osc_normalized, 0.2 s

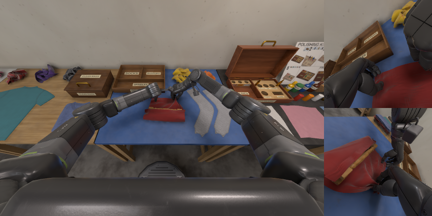R 565 -99 33, 8 0 -100, 1 100 0, 0, tips 17 44 125, 21 57 125, 3 50 127, -12 47 122, -27 48 110. L 579 50 14, 1 0 -100, -98 -20 -1, 23, tips 16 -32 123, 21 -70 125, 4 -70 125, -12 -67 122, -27 -69 110. Base. Head 0 54. Camera 68 -1 623, 58 0 -82, 0 -100 0

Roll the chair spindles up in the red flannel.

[0.000, 0.000, 0.000, 0.000, 0.000, 0.000, 1.00, 0.000, 0.000, 0.000, 0.000, 0.000, 0.000, 0.000, 0.000, 0.000, 0.000, 0.000, 0.000, 0.000, 0.000, 0.000, -0.003, 0.002, 0.012, 0.000, 0.000, 0.000, 0.44, -0.002, 0.014, 0.006, 0.000, 0.000, 0.000, 0.000, 0.000, 0.000, 0.000, -0.010, 0.000, 0.000, 0.000, 0.000, 0.000, 0.000, 0.000, 0.000, 0.000]
